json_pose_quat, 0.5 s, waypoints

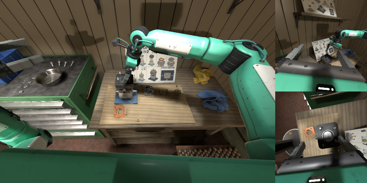R 564 90 270, -1 37 -93, 100 6 1, 110. L 416 352 481, 79 -61 -7, -61 -78 -10, 110. Base. Head 2 50. Camera 132 4 641, 64 3 -77, 4 -100 0
{"right": {"position": [0.564, 0.090, 0.270], "rotation": [0.134, -0.672, -0.716, -0.133], "gripper": 0.110}, "left": {"position": [0.416, 0.352, 0.481], "rotation": [0.188, 0.680, -0.270, 0.655], "gripper": 0.110}, "base": [0.000, 0.000, 0.000], "head": [0.041, 0.878]}

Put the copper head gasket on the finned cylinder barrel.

{"right": {"position": [0.465, 0.143, 0.276], "rotation": [0.086, -0.672, -0.730, -0.092]}, "left": {"rotation": [0.188, 0.680, -0.271, 0.655]}}
